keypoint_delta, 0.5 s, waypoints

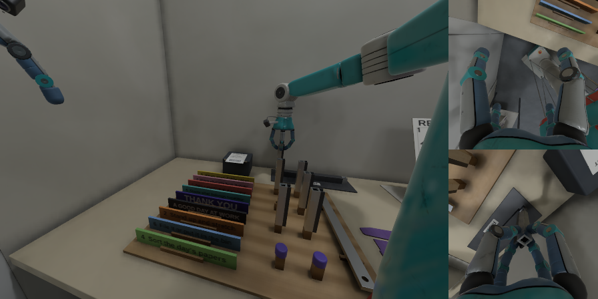R 238 186 630, 1 100 0, 32 -1 95, 11, tips 0 -13 122, 16 0 122, 0 11 123, -15 0 122. L -250 -7 141, 0 100 0, 70 0 72, 126, tips 0 73 123, 73 0 123, 0 -73 123, -73 0 123. Base. Head -46 17. Camera 318, 0 30 95, 100 0 0

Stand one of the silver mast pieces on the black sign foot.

R499511499503499511496499490t500507497i486503493m499481488r513504493 B500500500
